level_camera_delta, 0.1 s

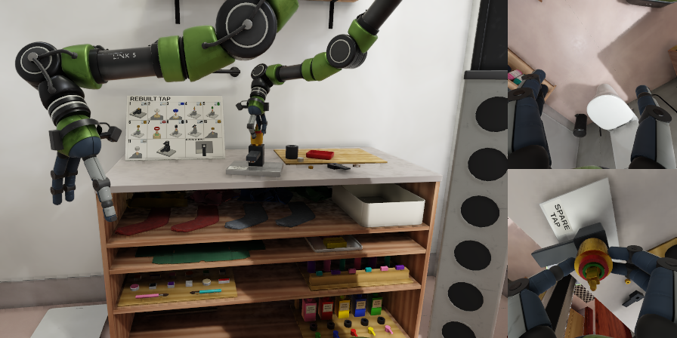R 12 216 1346, 0 100 0, 35 0 94, 38, tips 0 -28 129, 12 27 130, -12 28 130. L -293 215 595, 0 100 0, 81 0 -58, 126, tips 0 75 145, 12 -74 147, -12 -74 147. Base. Camera 344, 0 24 97, 100 -1 0

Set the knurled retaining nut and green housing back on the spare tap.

R500501500500502500485t500509497i500492497m500491497 L500500500 B500500500
